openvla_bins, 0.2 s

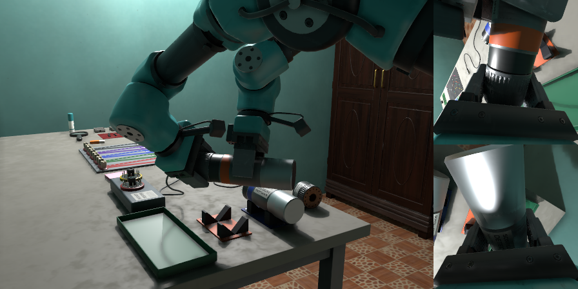R 59 56 722, -14 97 -18, -31 -22 -92, 58. L -29 49 760, 55 53 64, -23 84 -49, 57. Camera 359, 0 -97 -23

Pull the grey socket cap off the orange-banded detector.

128 128 128 128 128 128 130 124 128 129 128 128 128 129
